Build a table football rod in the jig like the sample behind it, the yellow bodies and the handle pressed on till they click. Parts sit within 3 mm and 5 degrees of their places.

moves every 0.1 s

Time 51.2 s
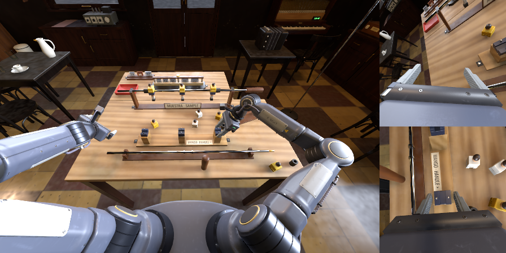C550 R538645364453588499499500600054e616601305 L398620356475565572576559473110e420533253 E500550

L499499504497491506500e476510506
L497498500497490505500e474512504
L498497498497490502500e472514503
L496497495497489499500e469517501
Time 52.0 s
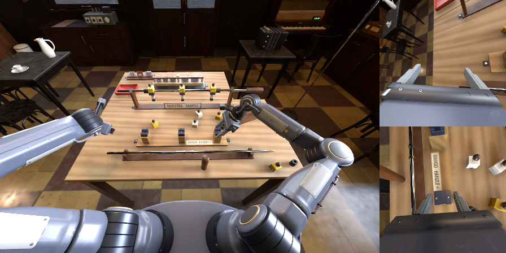C550 R538645364453588499499500600054e616601305 L394619353457572554584554495110e395547252 E500550

L486497479498487485500e466535484
L485495477498487485500e470534481
L485493475498488485500e475533480
L486493474499490485500e480532478
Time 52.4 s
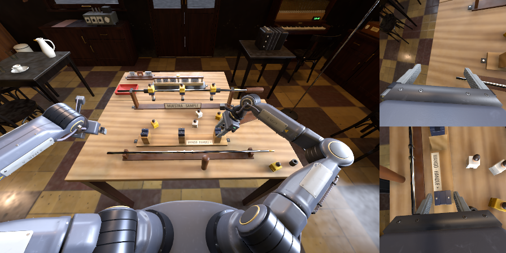C550 R538645364453588499499500600054e616601305 L388617344465582545593534510110e382562244 E500550

L486492473499491486500e483530477
L487492473500492487500e487529479
L489491475500493489500e491525480
L490491475500494490500e493523482
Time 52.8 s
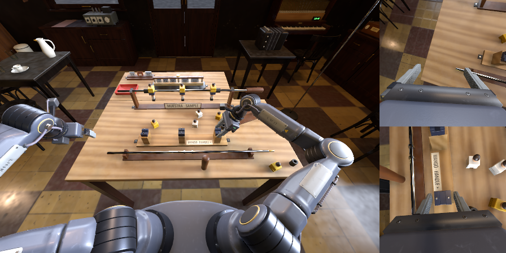C550 R538645364453588499499500600054e616601305 L382614333477588541597516521110e377574234 E500550

L491492476500494491500e495521483
L493494478500495492500e497517485
L494494481501497493500e498516487
L495494485501498495500e499511490
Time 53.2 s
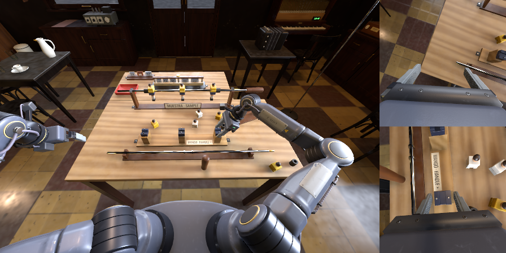C550 R538645364453588499499500600054e616601305 L379611324485590540596504527110e375582227 E500550

L496496488500498497500e499508493
L499497492500499498500
hold
L500500498
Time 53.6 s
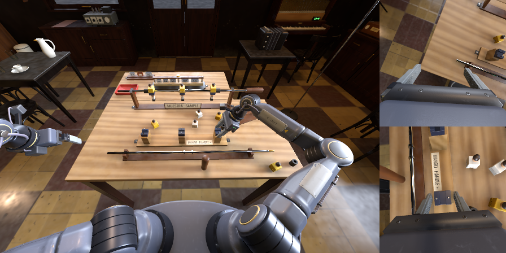C550 R538645364453588499499500600054e616601305 L378610321488591541596500529110e375585225 E500550

L500500499
hold
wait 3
L501498498
hold
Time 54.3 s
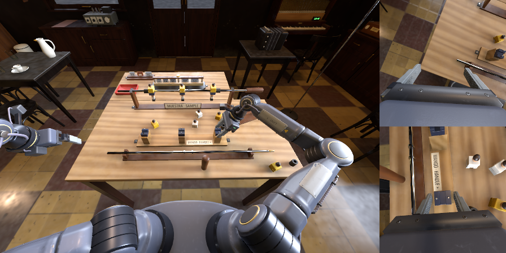C550 R538645364453588499499500600054e616601305 L378610321488591540596500529110e375585225 E500550

hold
hold
R503486499
R504471498501500499497
R497460493504501497500
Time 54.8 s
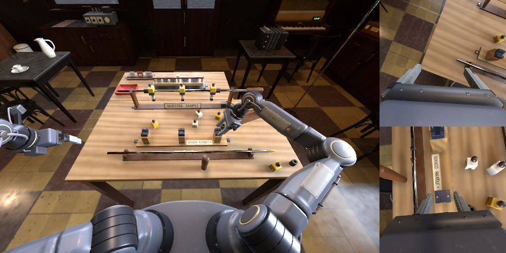C550 R539640364454589500499500600054e616598304 L378610320488591540596500529110e375585224 E500550

R488456486506501494500e494469496
R480461480508501491500
R473469476510502489490
R468481472512503487500
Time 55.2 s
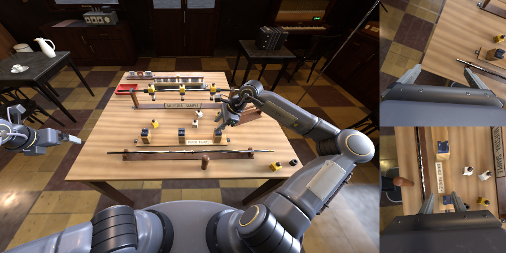C550 R531624357465593511501488599041e612582302 L378609320488591540596500529110e375585225 E500550

R465492469513503486497
R465502468514503485500
R466510470513503485500e462465510
R471522474511503488500e459477517
